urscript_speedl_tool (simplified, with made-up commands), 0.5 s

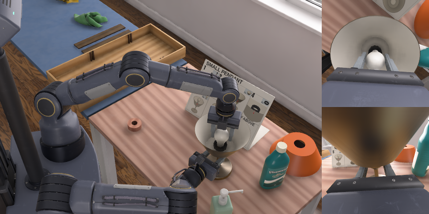R 218 1220 1004, 66 3 75, 75 1 -66, 44. L 220 1135 1010, 1 100 0, 95 -1 -30, 54. Base. Camera 1323, 0 70 71, 100 0 0

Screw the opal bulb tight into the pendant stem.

right: speedl(in_tool([0.000, 0.000, 0.000, 0.00, 0.00, 0.00]), a=5)
right: rq_move(176)
left: speedl(in_tool([-0.001, 0.001, 0.001, 0.01, 0.01, 1.27]), a=5)
left: rq_move(137)
set_base([0.000, 0.000, 0.000])
